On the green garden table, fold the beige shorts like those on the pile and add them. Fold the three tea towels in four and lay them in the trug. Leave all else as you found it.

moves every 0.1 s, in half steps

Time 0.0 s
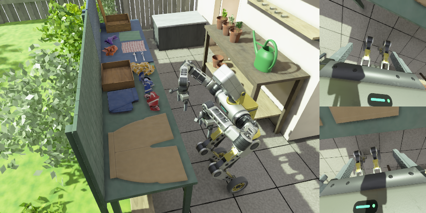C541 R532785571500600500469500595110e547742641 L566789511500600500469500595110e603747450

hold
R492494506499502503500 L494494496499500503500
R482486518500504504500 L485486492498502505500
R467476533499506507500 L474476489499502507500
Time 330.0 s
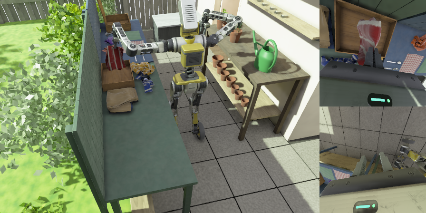C541 R604747806496597526549524416040e670704760 L392743732475596511482485597004e438717666

L542478539490498503500e484494535
L548486536492498502500e494480523
L553492533e500472513
L555494532e505466509
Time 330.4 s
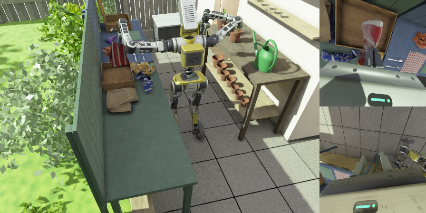C541 R604747806496597526549524416040e670704760 L403741740474596505481489598004e435713672

L556496530e507466505
L558496529e505472509
L559496528e506470508
L558498526e504476512
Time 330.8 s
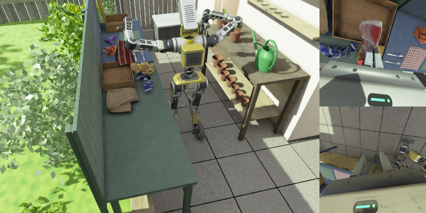C541 R604747806496597526549524416040e670704760 L415740746474596506481489598004e437706674

L549500520e499488512
L533500512
L518500504
hold
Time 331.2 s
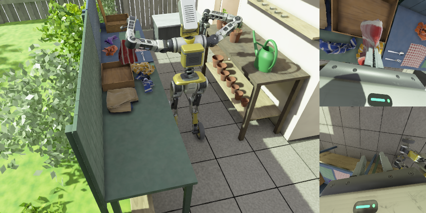C541 R604747806496597526549524416040e670704760 L422740749474596506481489598004e437705676

hold
hold
hold
hold
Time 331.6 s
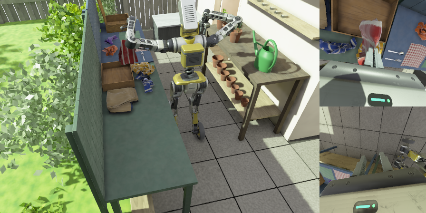C541 R604747806496597526549524416040e670704760 L422740749474597506481489598004e437705676

hold
hold
hold
hold
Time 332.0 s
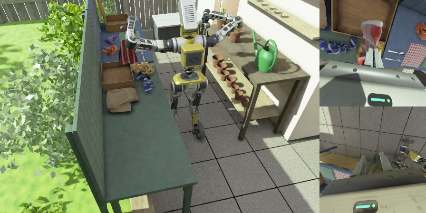C541 R604747806496597526549524416040e670704760 L422740749475597506481489598004e437705676

hold
hold
hold
hold
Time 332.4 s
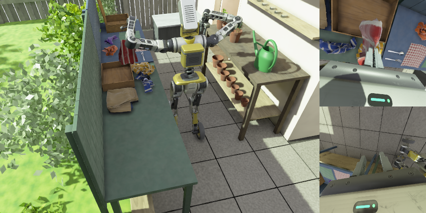C541 R604747806496597526549524416040e670704760 L422740749475597506481489598004e437705676

hold
hold
hold
hold
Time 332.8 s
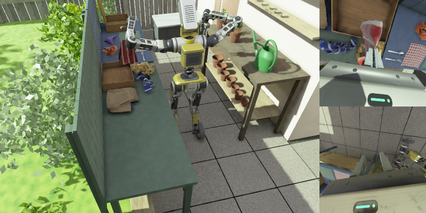C541 R604747806496597526549524416040e670704760 L422740749475597506481489598004e437705676

hold
hold
hold
hold
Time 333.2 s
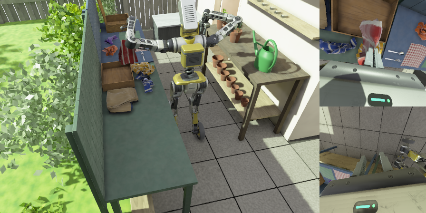C541 R604747806496597526549524416040e670704760 L422740749475597506481489598004e437705676

hold
hold
hold
B495500500
B486500500
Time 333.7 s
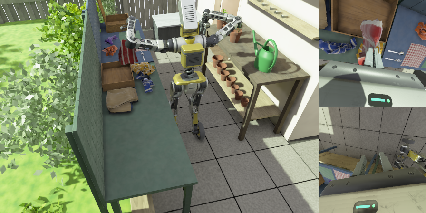C541 R604747806496597525549524416040e670704759 L422740748475597506481489598004e437705675

B473500499
B462500499
L501498497 B452500499
B444500499
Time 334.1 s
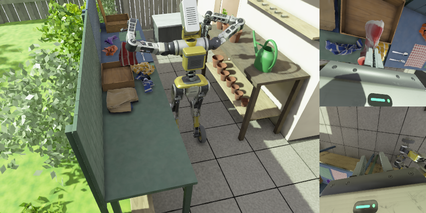C541 R607747790496597525549524416040e673704744 L424740734475597506482489598004e439705661

B438500499
B435500499
B435500499
B436500499
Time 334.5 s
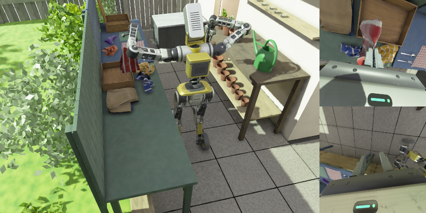C541 R612747763496597526549524416040e677704717 L429740707475597506482489598004e444705634

B440500499
B446500499
B455500499
B465500499
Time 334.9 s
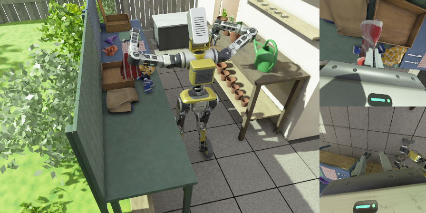C541 R616747739496597526549524416040e682704693 L433740683475596506482489598004e448705611

B476500500
B488500500
B494500501
B489500504
